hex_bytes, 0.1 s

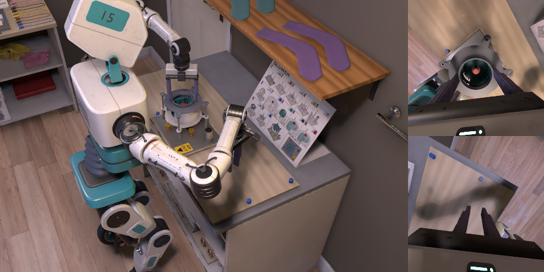R 113 1196 1094, 0 100 0, -70 0 -72, 33. L -88 1156 1454, 0 100 0, 100 0 -3, 99. Base. Camera 2142, 0 69 72, 100 0 0

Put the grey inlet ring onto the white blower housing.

800800800800800800BED7FC8098178008008004CA800800800
